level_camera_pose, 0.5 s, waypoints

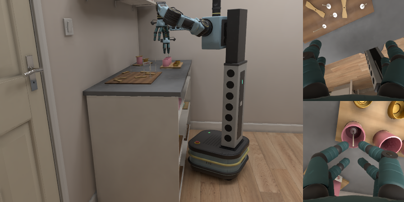R 134 224 2488, 0 100 0, 8 0 -100, 16, tips 18 -16 132, 19 16 131, -19 16 131, -19 -16 131. L 73 77 1948, 0 100 0, 58 0 82, 112, tips 19 66 131, 19 -66 131, -19 -66 131, -19 66 131. Base. Camera 1171, -1 27 96, 100 4 0
R533556872500600500508500400016t500500500i500500500m500500500r500500500 L518519737500600500558500582112t500500500i500500500m500500500r500500500 B500500500

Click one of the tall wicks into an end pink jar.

R534558872500600500508500400014t500503500i500497500m500498500r500502500
